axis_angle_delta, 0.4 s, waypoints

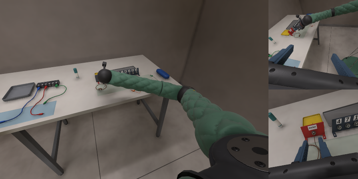R 901 -207 78, 84 -12 -53, -14 -99 0, 30. L 609 240 299, 16 -86 -49, -95 0 -31, 110. Camera 137 -42 527, 69 -40 -60, -49 -87 0

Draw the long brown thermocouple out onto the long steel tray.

right position: 4.4 -0.9 -3.6; rotation: 0.91 -0.42 -0.01 0.4
left position: 0.0 0.0 0.0; rotation: 0.54 -0.84 -0.04 0.1
